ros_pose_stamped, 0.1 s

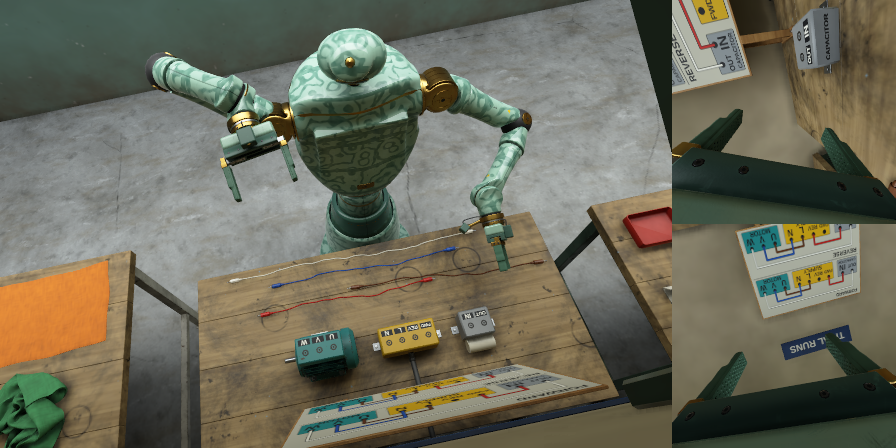R 422 -256 639, 95 14 -29, -13 99 5, 110. L 539 325 167, 94 -1 -34, -31 43 -85, 110. Base. Camera 923 -141 1320, -49 1 -87, 19 98 -9
right_pose: {position: {x: 0.4223, y: -0.2562, z: 0.6389}, orientation: {x: -0.038, y: 0.802, z: 0.061, w: 0.593}}
right_gripper: {position: 0.1100}
left_pose: {position: {x: 0.5386, y: 0.3245, z: 0.1673}, orientation: {x: -0.435, y: 0.695, z: -0.309, w: 0.482}}
left_gripper: {position: 0.1100}
base: {forward: 0.0000, left: 0.0000, turn_left: 0.000}

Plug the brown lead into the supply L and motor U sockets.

right_pose: {position: {x: 0.4224, y: -0.2563, z: 0.6390}, orientation: {x: -0.038, y: 0.802, z: 0.061, w: 0.593}}
left_pose: {position: {x: 0.5243, y: 0.3323, z: 0.1418}, orientation: {x: -0.454, y: 0.709, z: -0.269, w: 0.467}}
base: {forward: 0.0003, left: 0.0000, turn_left: 0.000}
